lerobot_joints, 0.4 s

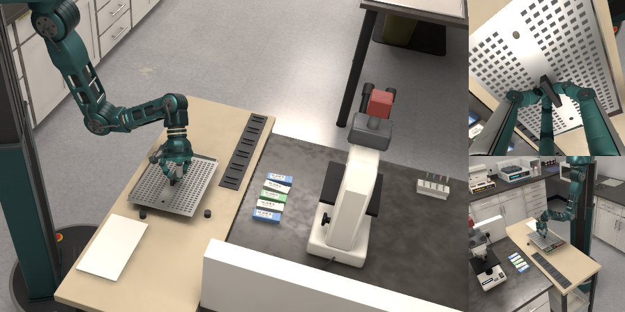R joints 25 12 111 -37 -100 -129, 393 -219 964, 0 -2 -100, -1 100 -2, 5, tips 0 -6 151, 17 10 153, -6 3 150. Torso joints 775. Base. Camera 220 -1412 2136, 21 72 -66, 97 -21 8
{"j1.pos": 24.8, "j2.pos": 11.8, "j3.pos": 110.6, "j4.pos": -36.9, "j5.pos": -99.7, "j6.pos": -129.4, "grip.pos": 3, "thumb_x.pos": 0.0, "thumb_y.pos": -6.3, "thumb_z.pos": 151.1, "index_x.pos": 16.8, "index_y.pos": 9.7, "index_z.pos": 152.8, "middle_x.pos": -5.5, "middle_y.pos": 3.2, "middle_z.pos": 150.5, "t1.pos": 775.3, "forward.pos": 0.0, "left.pos": 0.0, "turn_left.pos": 0.0}

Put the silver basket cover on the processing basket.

{"j1.pos": 17.6, "j2.pos": 10.5, "j3.pos": 112.7, "j4.pos": -39.7, "j5.pos": -104.3, "j6.pos": -125.1, "grip.pos": 14, "thumb_x.pos": 0.0, "thumb_y.pos": 15.4, "thumb_z.pos": 136.3, "index_x.pos": -15.0, "index_y.pos": -9.2, "index_z.pos": 128.8, "middle_x.pos": 20.3, "middle_y.pos": -11.7, "middle_z.pos": 127.7, "t1.pos": 775.5, "forward.pos": 0.0, "left.pos": 0.0, "turn_left.pos": 0.0}
